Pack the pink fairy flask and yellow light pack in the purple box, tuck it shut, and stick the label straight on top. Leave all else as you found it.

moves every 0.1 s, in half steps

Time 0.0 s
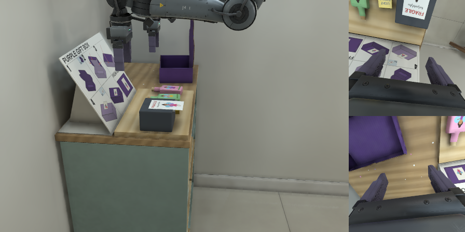C524 R479592643500600500490500401094e569534628 L460577524500600500490500401094e549531507

hold
R500494500 L500494500
R500480500e500482500 L500480500e500482500
R500466500e500464500 L498464501e500464500
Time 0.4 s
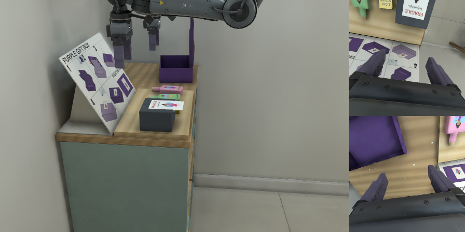C524 R479588643500600500490500401094e569533628 L460574524500600500490500401094e549529507

R498458501e500456500 L498458501e500456500
R500462500e500458500 L500464500e500458500
R500474500e500468500 L502474499e500470500
hold
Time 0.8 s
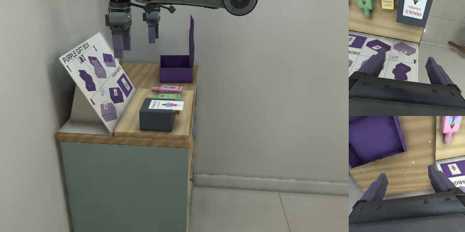C524 R479581643500600500490500401094e569524628 L460567524500600500490500401094e549521507

hold
hold
hold
hold
R516494462500514500493 L524518470501494502496
